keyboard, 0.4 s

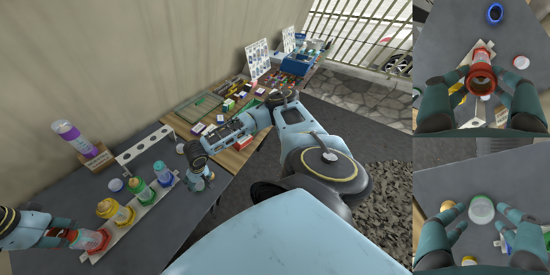R -33 584 249, 0 100 1, -78 0 -63, 51, tips 19 -33 131, 19 34 131, -19 34 131, -19 -33 131. L -385 440 42, 0 100 0, -100 0 -1, 35, tips 19 25 131, 19 -26 131, -19 -26 131, -19 25 131. Base. Camera 633, 0 76 65, 100 0 0

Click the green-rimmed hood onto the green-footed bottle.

R> f9 x4 ring 0 -1 0 L> f22 x15
